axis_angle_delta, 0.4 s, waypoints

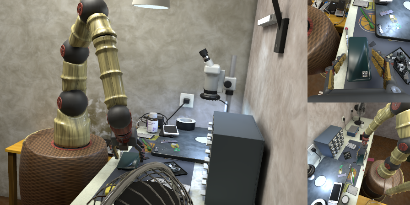R 333 -67 33, -6 64 -76, 98 20 10, 90. Camera 698 -1161 519, -24 95 -22, 96 26 8

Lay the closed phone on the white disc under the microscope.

position: -0.1 -0.3 -0.5; rotation: 0.99 0.09 0.08 11.3
